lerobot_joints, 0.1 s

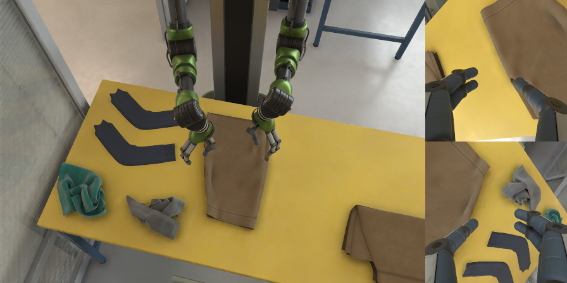R joints -12 20 91 23 -112 69, 603 -100 1025, 32 -17 -93, 57 -75 34, 58, tips 0 -38 146, 12 37 146, -12 37 146. L joints -8 6 106 25 -112 62, 531 140 1004, 39 12 -91, -59 -73 -34, 59, tips 0 39 145, 12 -37 146, -12 -37 146. Torso joints 767. Base. Camera 1232 66 2328, -47 -8 -88, -10 99 -3
{"right_j1.pos": -12.3, "right_j2.pos": 20.4, "right_j3.pos": 90.6, "right_j4.pos": 23.3, "right_j5.pos": -111.6, "right_j6.pos": 69.0, "right_grip.pos": 46, "right_thumb_x.pos": 0.0, "right_thumb_y.pos": -38.2, "right_thumb_z.pos": 145.7, "right_index_x.pos": 11.5, "right_index_y.pos": 37.3, "right_index_z.pos": 146.1, "right_middle_x.pos": -11.5, "right_middle_y.pos": 37.1, "right_middle_z.pos": 146.4, "left_j1.pos": -8.0, "left_j2.pos": 5.8, "left_j3.pos": 106.2, "left_j4.pos": 24.5, "left_j5.pos": -111.8, "left_j6.pos": 61.6, "left_grip.pos": 47, "left_thumb_x.pos": 0.0, "left_thumb_y.pos": 38.8, "left_thumb_z.pos": 145.3, "left_index_x.pos": 11.5, "left_index_y.pos": -37.4, "left_index_z.pos": 146.3, "left_middle_x.pos": -11.5, "left_middle_y.pos": -37.1, "left_middle_z.pos": 146.4, "t1.pos": 767.3, "forward.pos": 0.0, "left.pos": 0.0, "turn_left.pos": 0.0}

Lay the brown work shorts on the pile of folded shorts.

{"right_j1.pos": -12.7, "right_j2.pos": 20.4, "right_j3.pos": 88.8, "right_j4.pos": 22.5, "right_j5.pos": -112.7, "right_j6.pos": 62.1, "right_grip.pos": 47, "right_thumb_x.pos": 0.0, "right_thumb_y.pos": -38.5, "right_thumb_z.pos": 145.7, "right_index_x.pos": 11.5, "right_index_y.pos": 37.7, "right_index_z.pos": 146.2, "right_middle_x.pos": -11.5, "right_middle_y.pos": 37.4, "right_middle_z.pos": 146.4, "left_j1.pos": -8.1, "left_j2.pos": 7.1, "left_j3.pos": 102.8, "left_j4.pos": 21.2, "left_j5.pos": -112.8, "left_j6.pos": 51.3, "left_grip.pos": 47, "left_thumb_x.pos": 0.0, "left_thumb_y.pos": 39.1, "left_thumb_z.pos": 145.3, "left_index_x.pos": 11.5, "left_index_y.pos": -37.7, "left_index_z.pos": 146.3, "left_middle_x.pos": -11.5, "left_middle_y.pos": -37.5, "left_middle_z.pos": 146.4, "t1.pos": 767.3, "forward.pos": 0.0, "left.pos": 0.1, "turn_left.pos": 0.0}
